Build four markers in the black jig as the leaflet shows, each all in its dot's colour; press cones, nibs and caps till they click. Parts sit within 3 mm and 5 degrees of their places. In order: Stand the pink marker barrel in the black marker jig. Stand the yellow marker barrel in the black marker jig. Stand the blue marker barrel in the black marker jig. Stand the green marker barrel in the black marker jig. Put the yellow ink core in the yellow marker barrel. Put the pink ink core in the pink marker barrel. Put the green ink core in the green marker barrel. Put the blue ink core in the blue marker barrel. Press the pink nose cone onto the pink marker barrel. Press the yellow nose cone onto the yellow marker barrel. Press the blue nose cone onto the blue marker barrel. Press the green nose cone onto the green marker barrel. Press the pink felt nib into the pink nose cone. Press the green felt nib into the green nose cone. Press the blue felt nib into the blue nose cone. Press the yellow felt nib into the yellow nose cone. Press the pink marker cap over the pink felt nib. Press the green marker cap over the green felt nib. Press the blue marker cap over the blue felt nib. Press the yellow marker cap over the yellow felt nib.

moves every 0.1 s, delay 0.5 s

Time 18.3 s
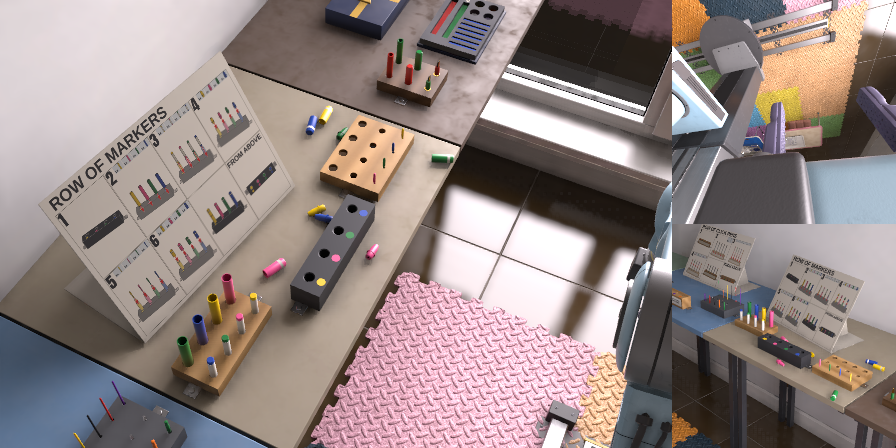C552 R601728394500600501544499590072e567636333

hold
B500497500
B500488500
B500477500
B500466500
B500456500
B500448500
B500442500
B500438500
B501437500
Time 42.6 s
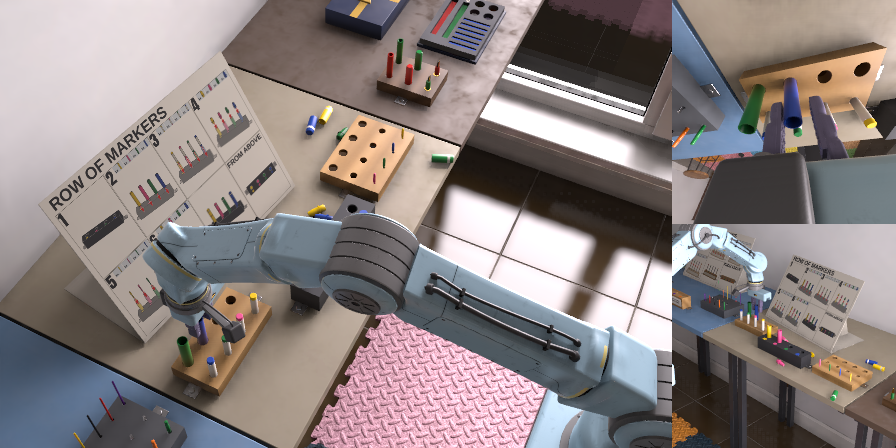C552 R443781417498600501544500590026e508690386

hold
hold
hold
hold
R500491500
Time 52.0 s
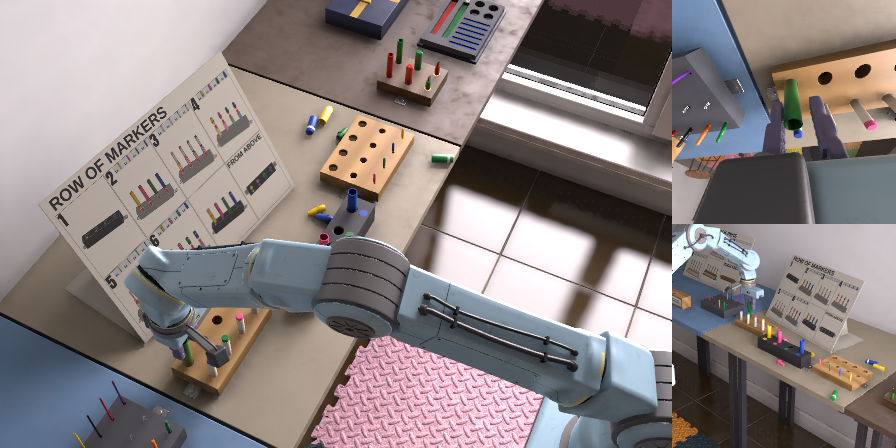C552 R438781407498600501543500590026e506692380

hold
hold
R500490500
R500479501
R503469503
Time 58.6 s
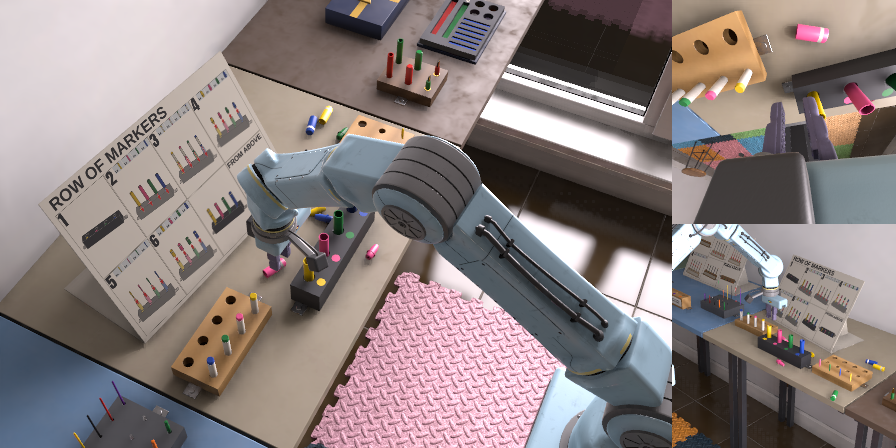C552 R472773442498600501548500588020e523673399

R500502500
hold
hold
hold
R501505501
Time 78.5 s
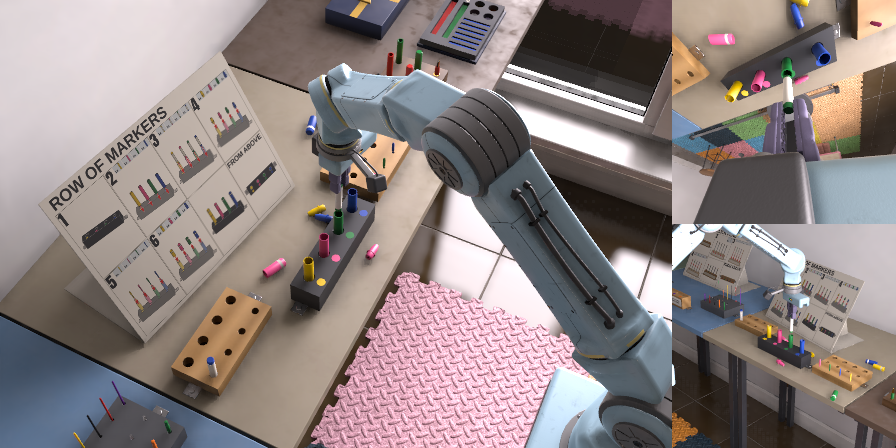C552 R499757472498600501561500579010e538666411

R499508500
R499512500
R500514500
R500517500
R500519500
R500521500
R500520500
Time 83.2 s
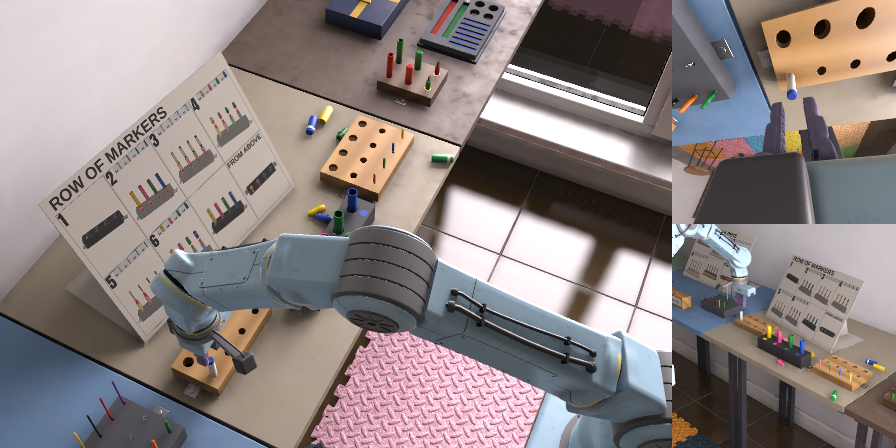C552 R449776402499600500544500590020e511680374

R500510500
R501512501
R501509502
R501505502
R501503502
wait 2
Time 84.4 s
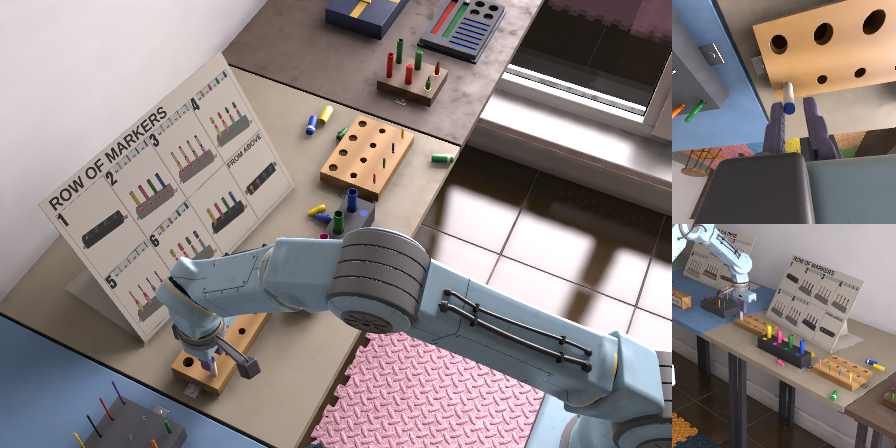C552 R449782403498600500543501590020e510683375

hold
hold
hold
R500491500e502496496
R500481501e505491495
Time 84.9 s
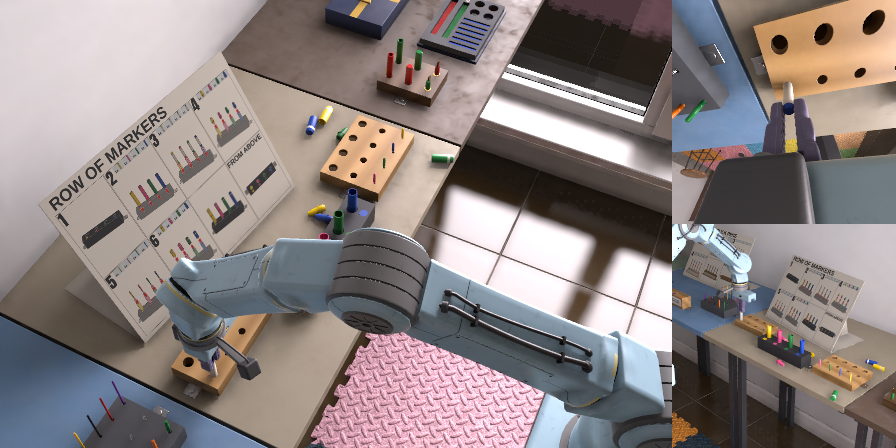C552 R449782403498600501543500590010e510682375

R501472502500501500500
R504467506
R511464516500503500500
R519465527500504500500
R525469537499505500500
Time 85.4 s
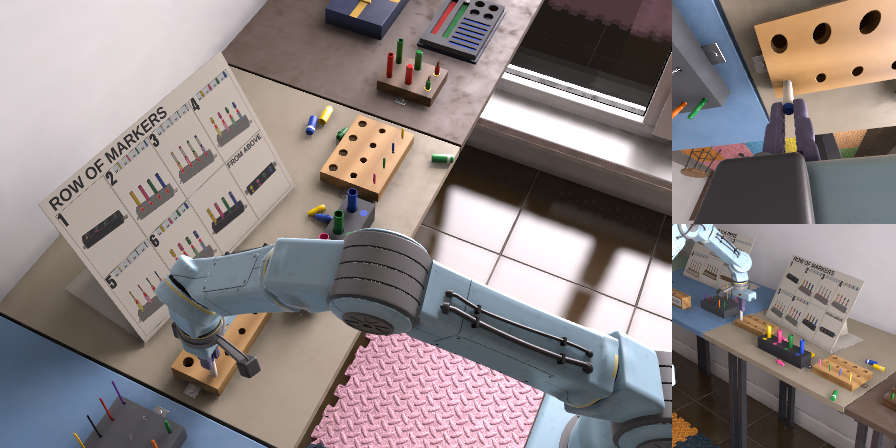C552 R449779403498600501543500590010e510682374

R527474541499506499500
R529479543500507499500
R530481543500507500500
R530484544500507500500
R530488545500508500500
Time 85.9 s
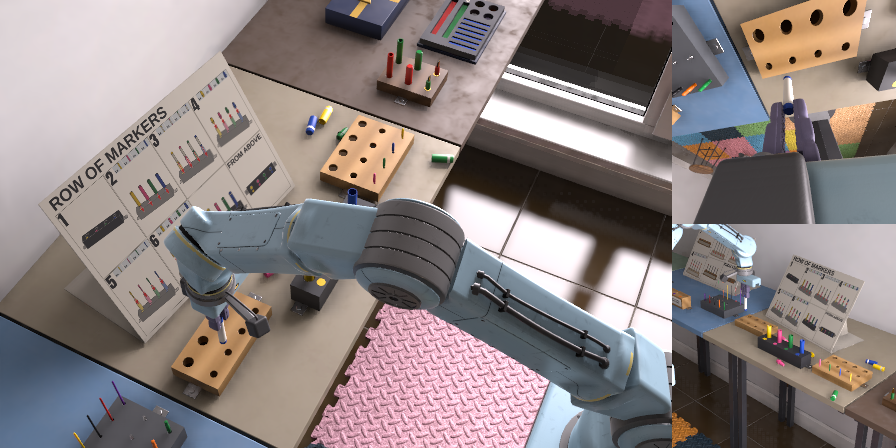C552 R455761412497600501547500588010e518671376

R531491546500508500500
R532494546500507500500
R532499547500508500500
R531503546500507500500e506505524
R531506547500507500500
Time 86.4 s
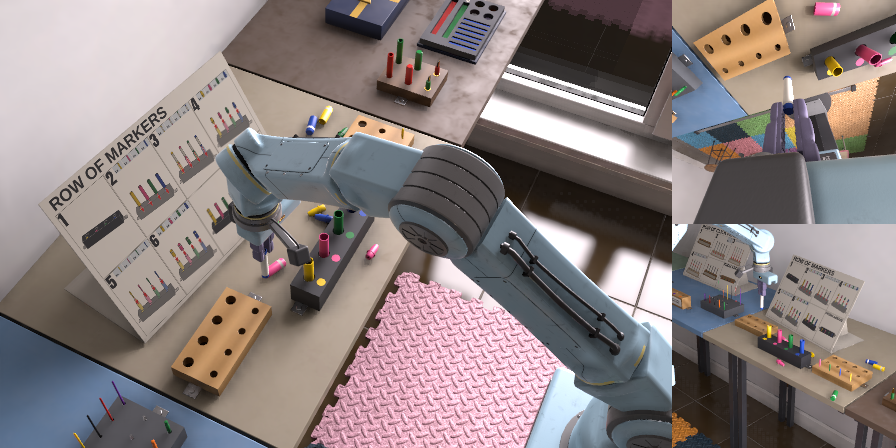C552 R471750436498600501558501581010e527663387

R531507547500507500500
R531509545500506500500
R529510542500505500500
R523510534
R516510524501502500500
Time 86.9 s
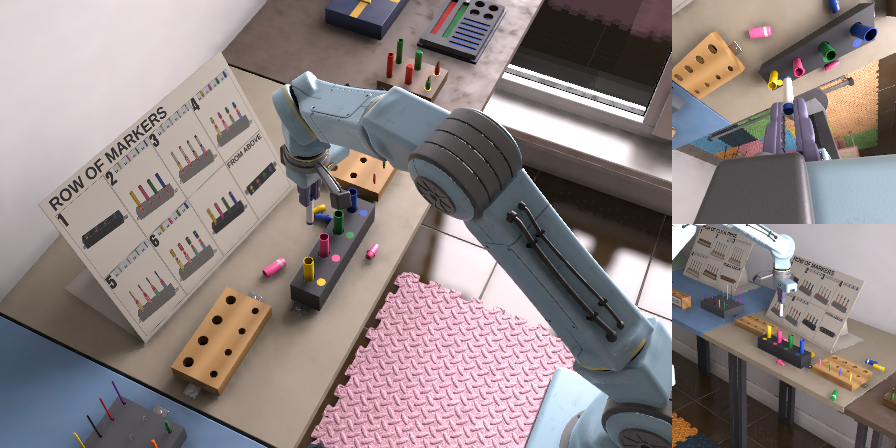C552 R488749461498600501569501572010e533663400

R508510512
R503509504
R500505500
R500502500
hold
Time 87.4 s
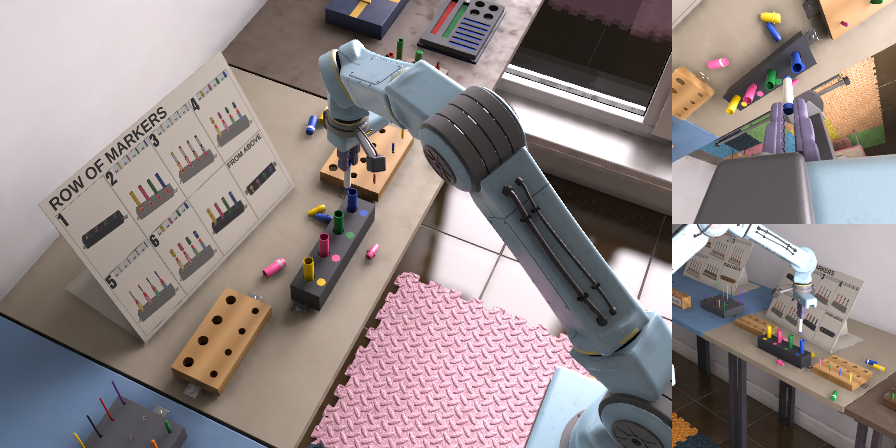C552 R503754483498600500575501566010e538669416

hold
hold
R500504500499500499500
R500508500
R500512500
R501513499
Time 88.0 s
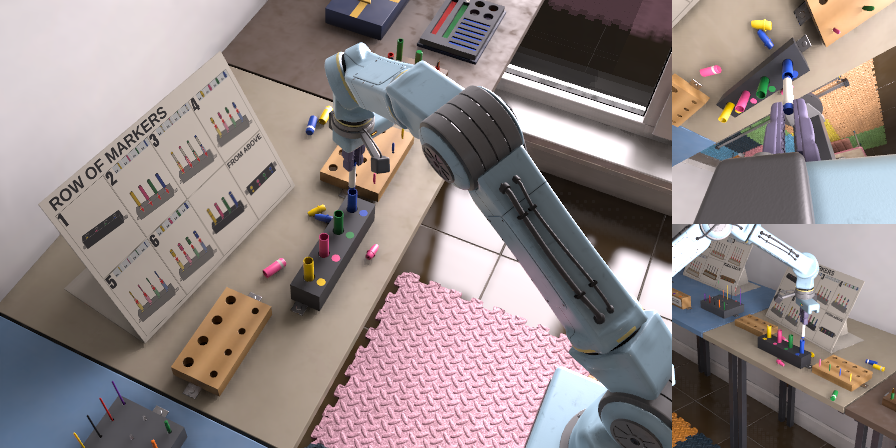C552 R504757485498600501576500565010e538671418

R501517500
R500520500
R500521500
R500520500
R500516500
R500511500
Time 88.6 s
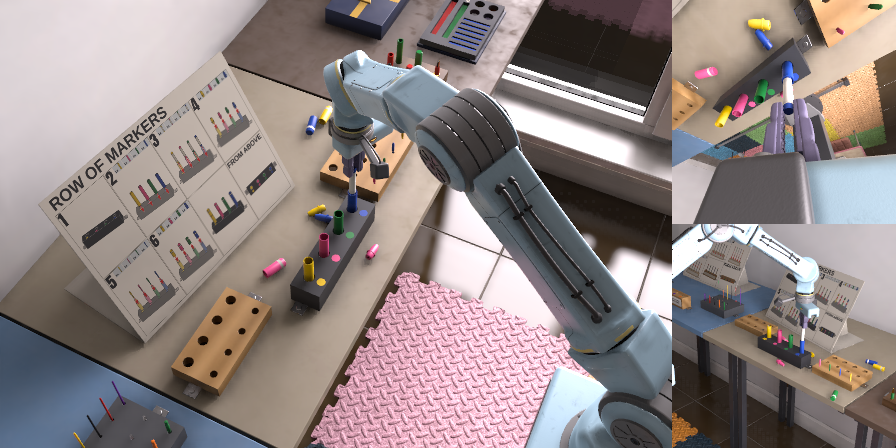C552 R505762485499600500576500565010e537673419

R500506500
R500504500
hold
hold
hold
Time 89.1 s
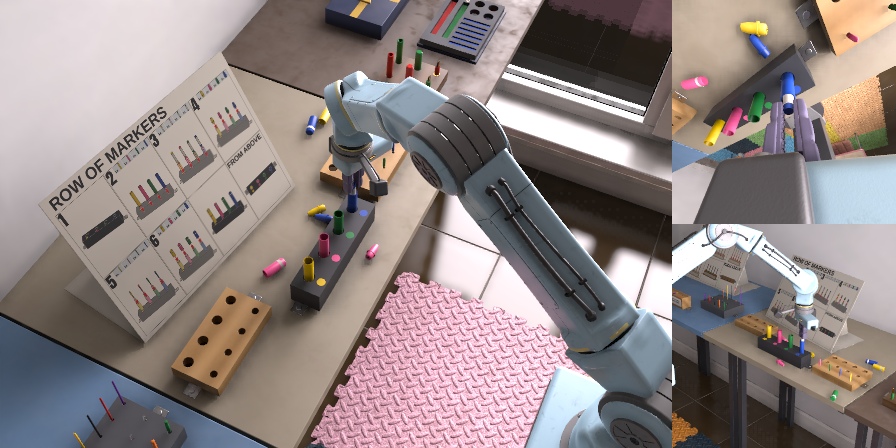C552 R505773485499600500576500565010e535678422

R500500500500500500510
R500500500500500500507
hold
hold
hold
hold
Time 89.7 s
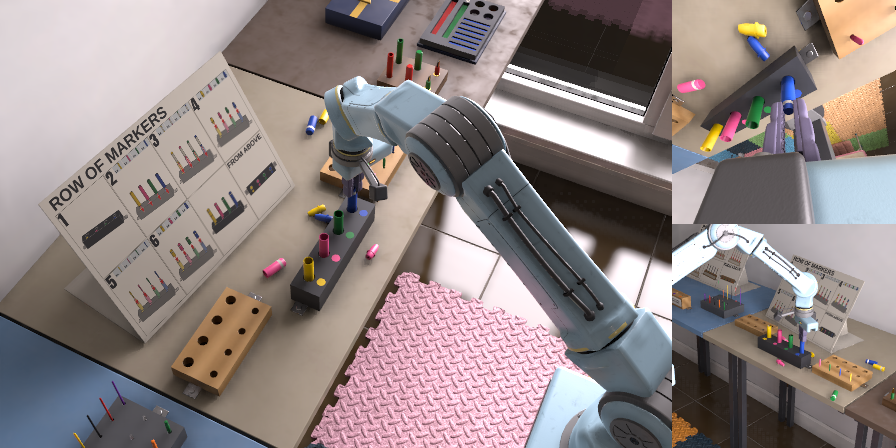C552 R505774485499600500576500565010e535679422

R499494499
R498488498
R498481499
R499477500
R500479500
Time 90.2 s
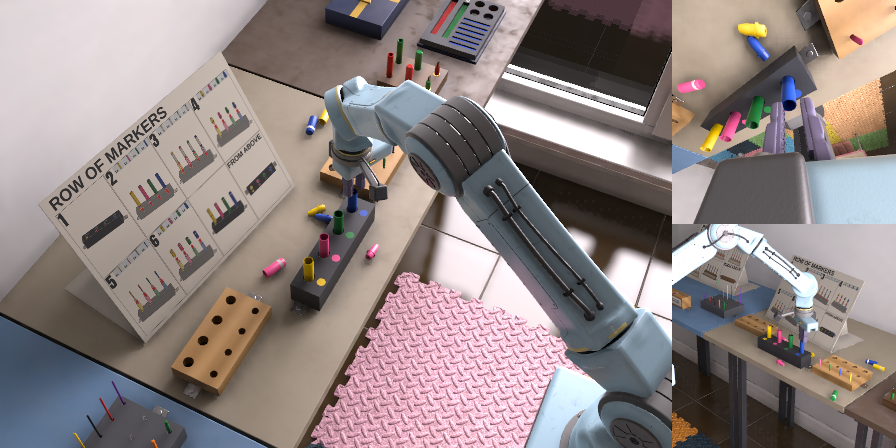C552 R505774485499600500576500565017e535679422

R501484500
hold
R500498500
hold
hold
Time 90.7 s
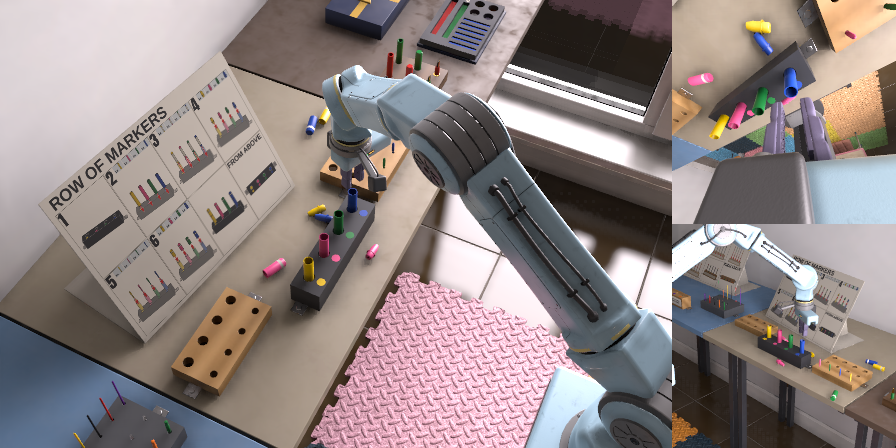C552 R504767484499600501576500565017e536676420

hold
B500494500
B500483500
B500471500
B500461500
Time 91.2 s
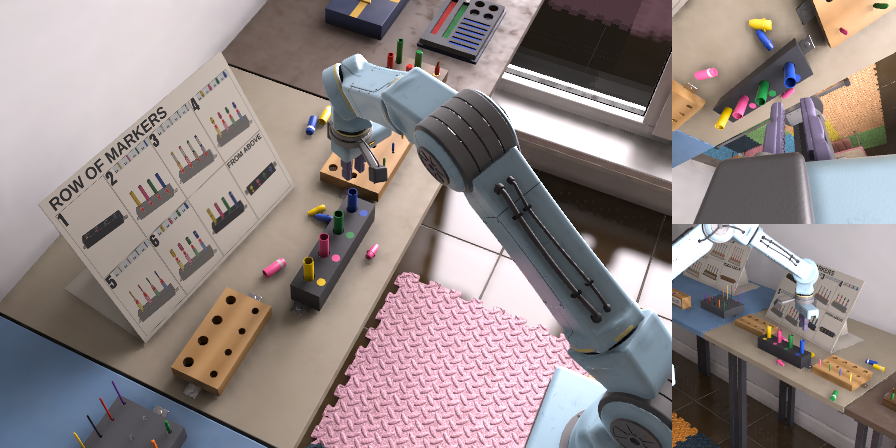C552 R504763484499600500576500565017e537674419

B500452500
B501444500
B501440500
B500437500
B500438500
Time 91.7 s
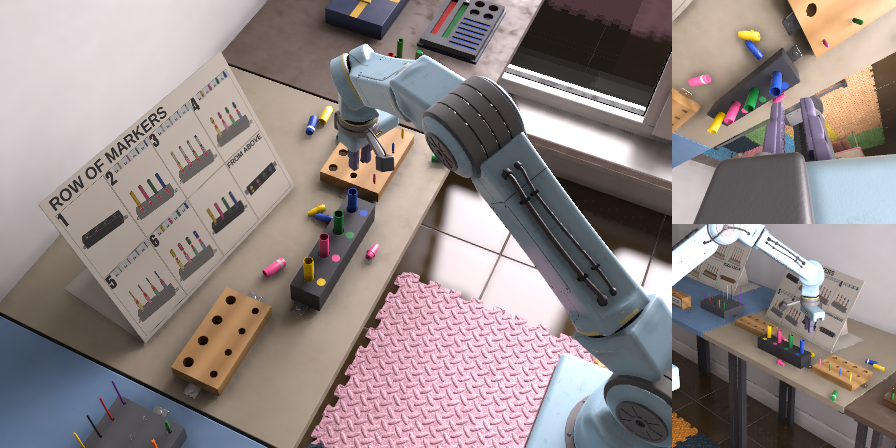C552 R508763492499600501576500565017e540674425

B500439500
B500444500
B500451500
B500459500
B501469500
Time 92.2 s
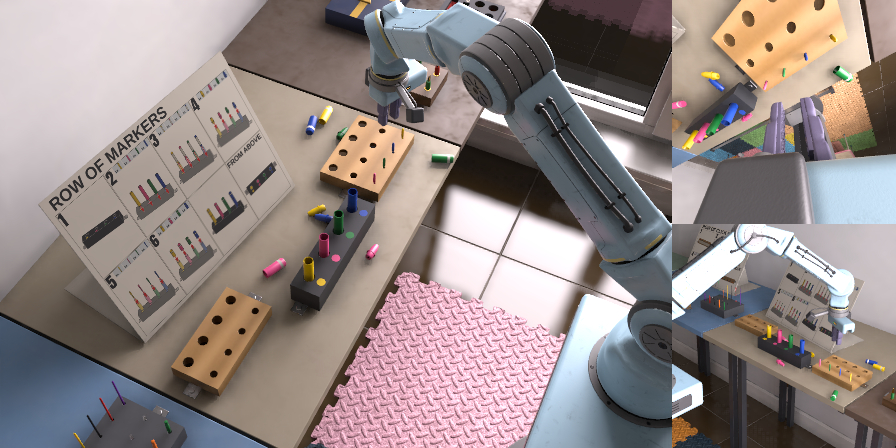C552 R522763520499600501576500565017e553674452

B500480500
B499491500
hold
hold
hold
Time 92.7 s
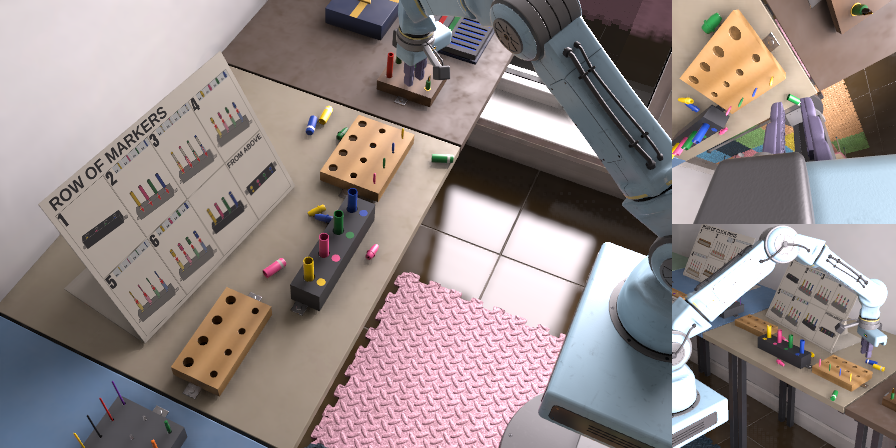C552 R534763545499600500576501565017e566674478

hold
hold
R498502491500499500526
R495505481
R491507470500497500500
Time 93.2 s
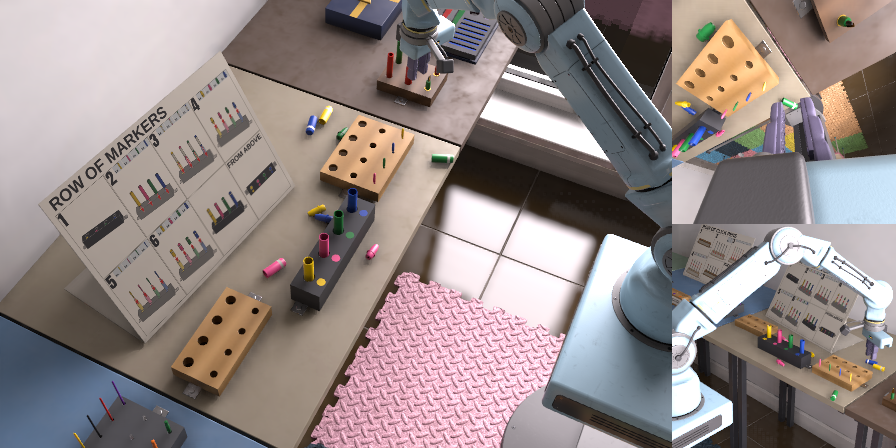C552 R535763548499600500576500565017e568674483

R489510461500496500500
R487512453500495500500
R486512450500494500500
R486513450500493500500
R486513449500492500500
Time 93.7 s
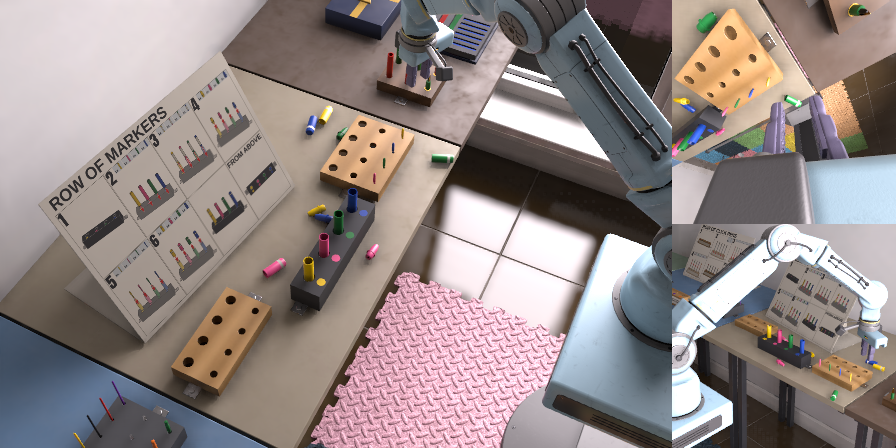C552 R534764542499600500575500566032e567672481

R486513449500492500500
R485513449500492500500
R485513448500492500500
R486514448500492500500
R487513449500492500500
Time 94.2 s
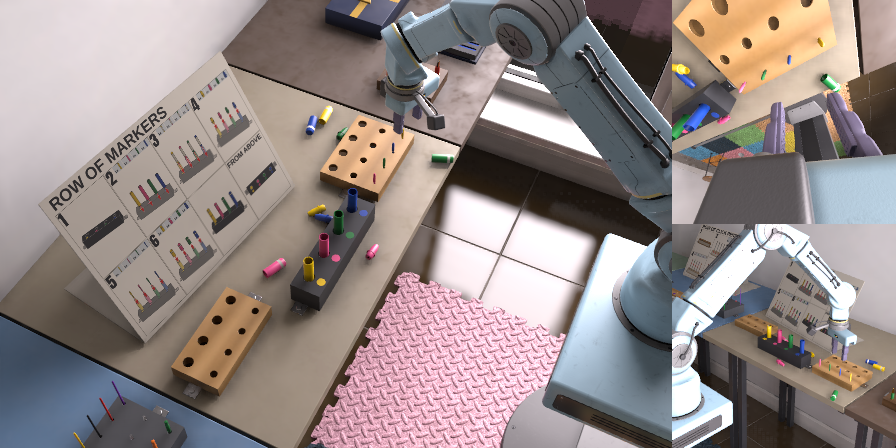C552 R527771516499600500567501574043e564666468

R486513450500493500500
R486514452500494500500
R488514456500495500500e487507471
R491513466500496500500e488508477
R493512477e491507487
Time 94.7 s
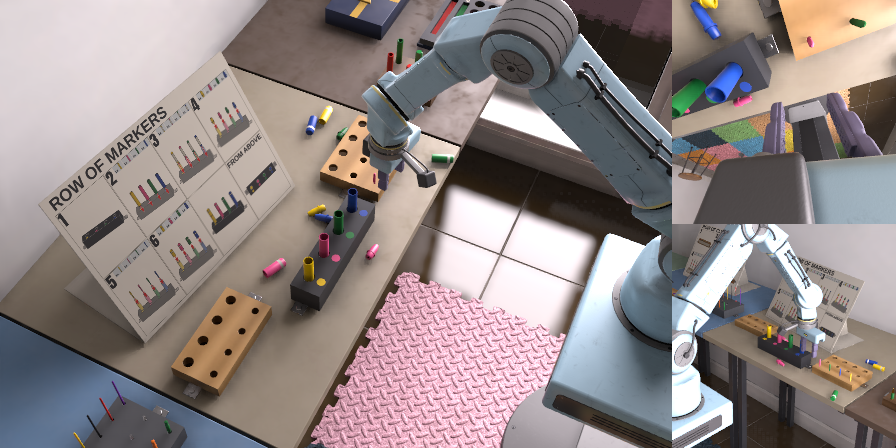C552 R519778488498600501555500583043e559664454

R497512488500499500500e493507496
R499510496
R500505500
hold
hold
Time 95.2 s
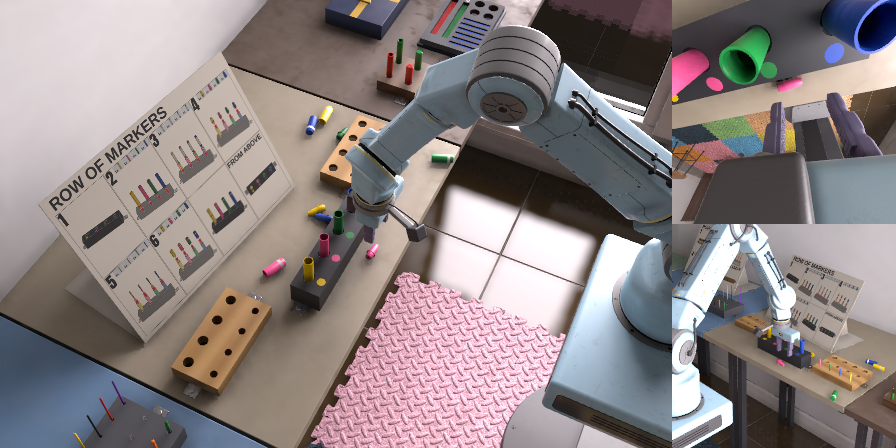C552 R513785466498600501547500588043e552667440

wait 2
R499506500
R499512499
R499516499
R500515500
R501514501
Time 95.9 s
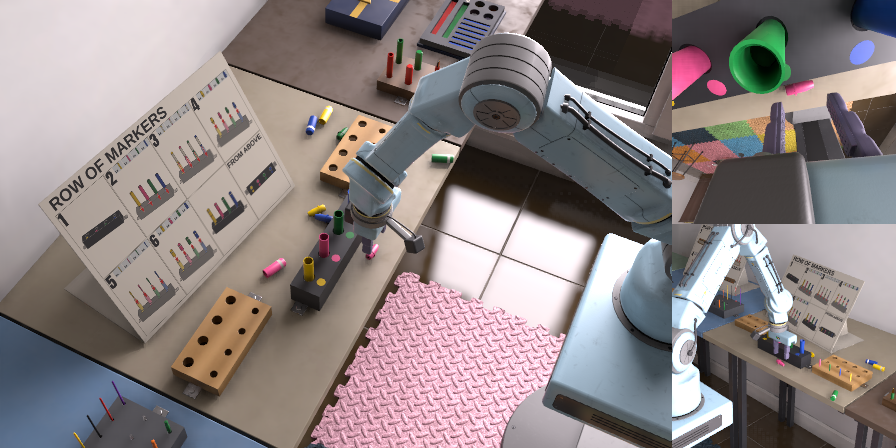C552 R512789464498600501546500589043e550669439

R501511501
R501506501
R501503502
hold
hold
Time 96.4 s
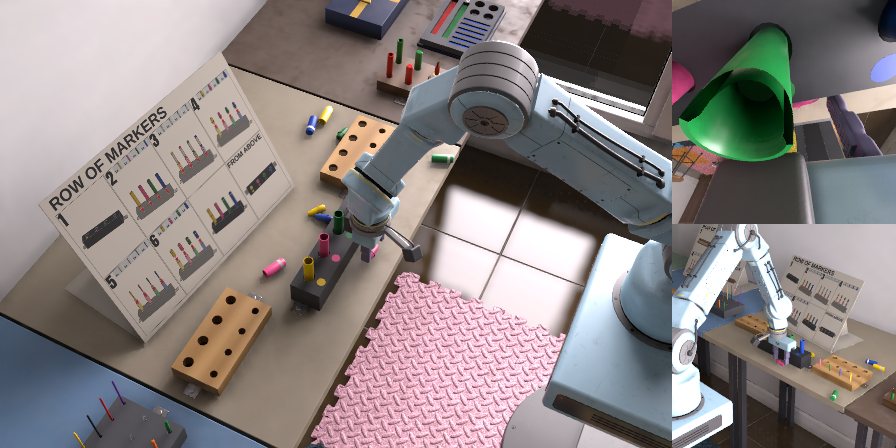C552 R512796464498600501546500589043e547673441

R500500500500499499460
R500500500500499499460
R500500500500500500460
R500500500500500501465
hold
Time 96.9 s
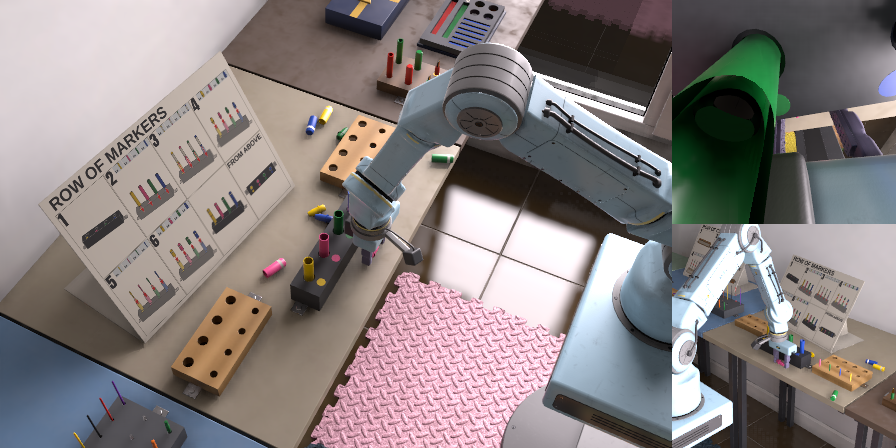C552 R513798464498600501546500589043e546675442

hold
hold
hold
R500490500500501500500
R499478500500502500500
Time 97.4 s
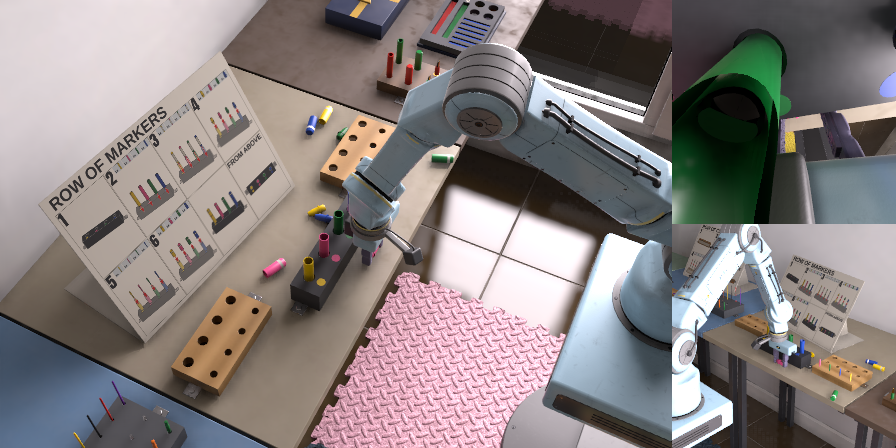C552 R513798464498600501546500589034e546676442

R496465500500505500500
R491458501500509499500
R484458503500511499500
R475463505500512500500
R466473507499514500500
R458482508499515500500
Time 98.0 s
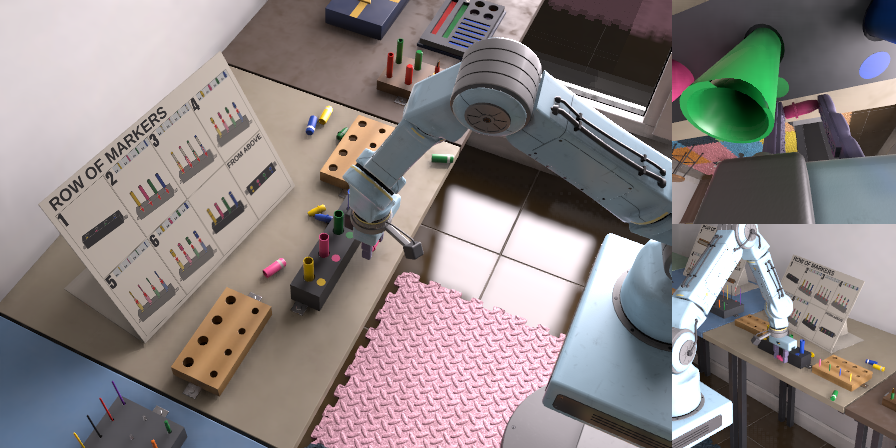C552 R512792464498600501548500588034e548672441

R451496509500515500500
R449507509500515501500
R450520509500515501500
R453530509500513500500
R461538507500508500500
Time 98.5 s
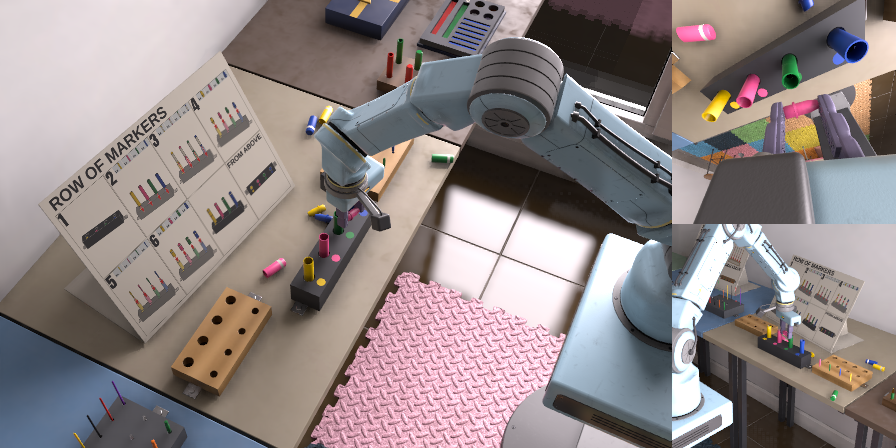C552 R499772467499600500567501574034e552666434

R470542506
R482539504500501501500
R492531503
R497521501
R499514501
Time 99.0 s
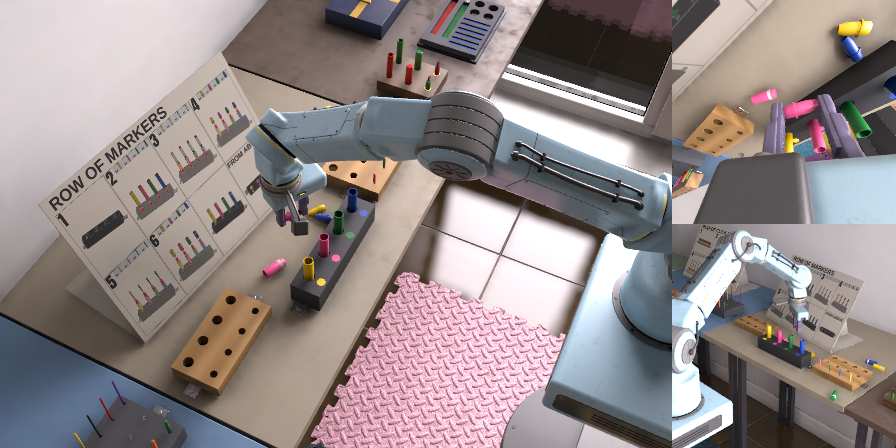C552 R473781471500600500584500555034e538688435

R500507500
hold
hold
hold
R501500500500500500510
